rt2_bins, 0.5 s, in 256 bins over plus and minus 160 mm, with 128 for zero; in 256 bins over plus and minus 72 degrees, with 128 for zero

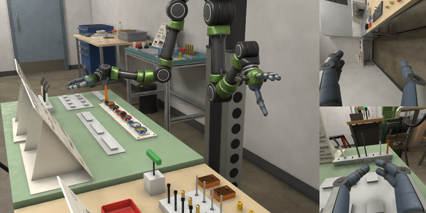R 705 -305 962, 97 -4 -24, -4 -100 0, 12, tips 0 -15 145, 12 14 147, -12 14 147. L 163 690 1087, 17 94 -31, -5 -31 -95, 126, tips 0 75 145, 12 -74 147, -12 -74 147. Base. Camera 1010 1641 1429, -38 -88 -30, -91 40 -2

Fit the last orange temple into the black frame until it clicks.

0 189 80 121 128 127 130 230 128 128 128 128 128 128 128 128 128 128 128 128 128 128 128 0 128 128 128 128 128 128 128 128 128 128 128 128
